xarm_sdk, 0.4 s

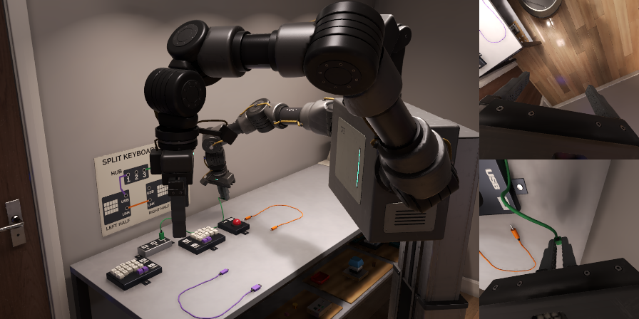R 419 -727 81, -18 -25 -95, 80 -60 1, 12. L 534 348 494, 0 0 -100, 0 100 0, 110. Base. Camera 487 1058 816, -7 -95 -30, -100 7 0
right.set_servo_cartesian([418.5, -727.3, 81.3, 179.5, 18.2, 53.0])
right.set_gripper_position(92)
left.set_servo_cartesian([534.4, 348.0, 494.0, -180.0, -0.1, -180.0])
left.set_gripper_position(850)
base.move(0.0, 0.0, 0.0)

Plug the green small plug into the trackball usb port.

right.set_servo_cartesian([412.1, -688.8, 88.1, 179.3, -0.8, 23.0])
right.set_gripper_position(0)
left.set_servo_cartesian([533.9, 347.7, 494.3, -180.0, 0.0, -180.0])
